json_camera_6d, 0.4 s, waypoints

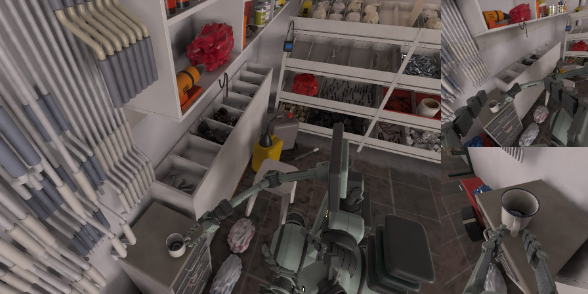R -144 438 1128, -70 67 24, -37 -63 69, 40. L 176 256 661, -39 -41 82, 92 -27 30, 116. Camera 1783, -2 -73 -68
{"right": {"position": [-0.144, 0.438, 1.128], "rotation": [-0.615, -0.389, -0.686, -0.367, -0.629, 0.685], "gripper": 0.040}, "left": {"position": [0.176, 0.256, 0.661], "rotation": [-0.097, -0.870, -0.484, 0.917, -0.267, 0.297], "gripper": 0.116}}

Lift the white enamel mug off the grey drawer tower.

{"right": {"position": [-0.147, 0.441, 1.130], "rotation": [-0.613, -0.391, -0.687, -0.366, -0.630, 0.685], "gripper": 0.000}, "left": {"position": [0.176, 0.256, 0.661], "rotation": [-0.096, -0.869, -0.485, 0.917, -0.267, 0.297], "gripper": 0.116}}
